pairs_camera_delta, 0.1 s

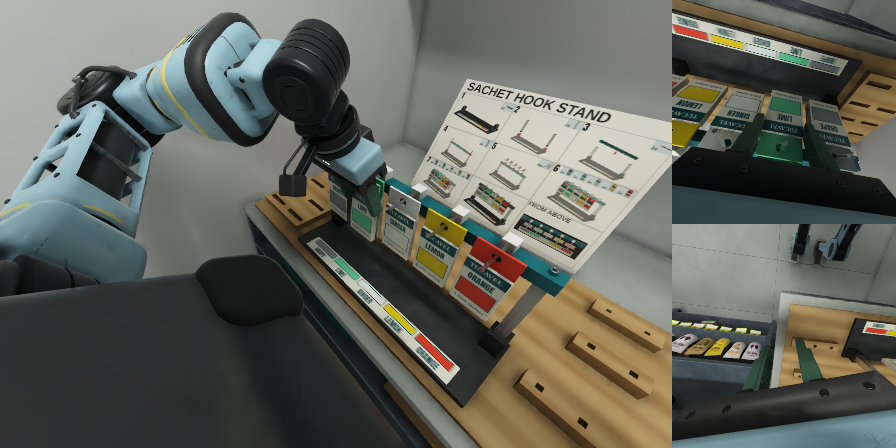R 313 198 119, 0 75 66, -85 -34 39, 32. L 40 -41 428, 32 51 80, -62 -52 59, 54. Base. Head 51 41. Camera 1296, 0 -75 -66

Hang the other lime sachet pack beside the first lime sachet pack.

R: position x=+0 y=+0 z=+0 | L: position x=+0 y=+0 z=+0 grip=+15 | base forward=+0 left=+0 turn_left=+0.0 | head pan=-0.1 tilt=+0.0
